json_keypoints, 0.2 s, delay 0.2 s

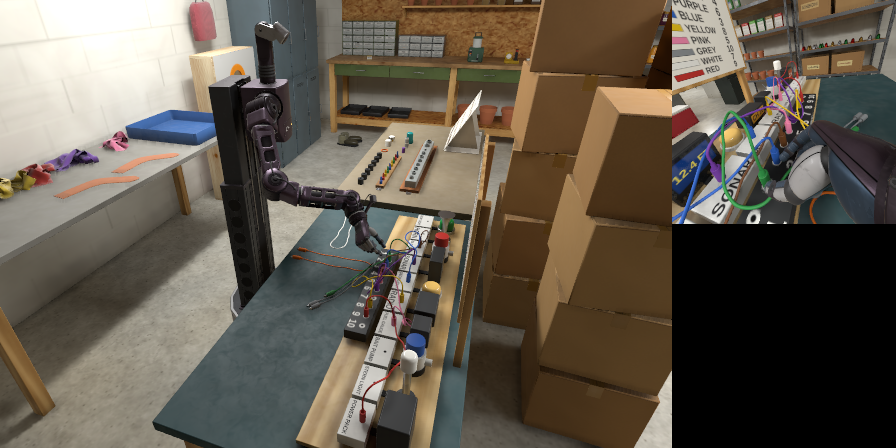R 545 -465 86, 74 -10 -66, -18 -98 -5, 18, tips 13 18 105, 12 60 106, 6 37 62, -8 34 54, -18 33 48. Base. Camera 601 -1607 838, -15 85 -50, 99 17 -2
{"arm": {"points": [455.8, -452.9, 165.9, 548.2, -446.3, 87.3, 541.3, -483.5, 85.2], "thumb": [12.8, 18.2, 105.0], "index": [12.3, 60.2, 105.8], "middle": [5.7, 37.0, 61.7], "ring": [-8.4, 33.9, 53.6], "little": [-18.5, 33.1, 47.7]}, "base": [0.0, 0.0, 0.000]}

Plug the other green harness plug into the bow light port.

{"arm": {"points": [436.3, -481.5, 210.0, 517.9, -467.1, 121.2, 513.8, -504.5, 119.3], "thumb": [12.7, 18.3, 105.0], "index": [12.1, 60.2, 105.8], "middle": [5.6, 37.3, 61.1], "ring": [-8.4, 34.0, 54.8], "little": [-17.5, 33.1, 48.7]}, "base": [0.0, -0.1, 0.000]}
